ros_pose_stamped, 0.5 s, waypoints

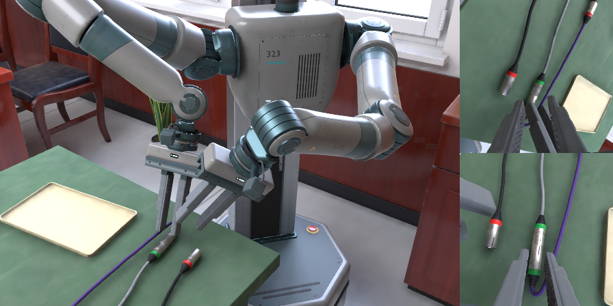R 484 -384 39, 34 -26 -91, -61 -79 0, 23. L 554 -343 108, -26 -54 -80, 2 -83 55, 33. Camera 1249 -421 659, -84 18 -51, 22 98 -1
right_pose: {position: {x: 0.4845, y: -0.3839, z: 0.0394}, orientation: {x: 0.924, y: -0.314, z: 0.205, w: 0.069}}
right_gripper: {position: 0.0234}
left_pose: {position: {x: 0.5542, y: -0.3430, z: 0.1083}, orientation: {x: 0.949, y: -0.029, z: -0.128, w: 0.287}}
left_gripper: {position: 0.0329}

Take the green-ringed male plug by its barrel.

right_pose: {position: {x: 0.4848, y: -0.3840, z: 0.0204}, orientation: {x: 0.925, y: -0.313, z: 0.204, w: 0.069}}
left_pose: {position: {x: 0.5513, y: -0.3494, z: 0.0985}, orientation: {x: 0.939, y: -0.142, z: -0.092, w: 0.301}}
left_gripper: {position: 0.0331}
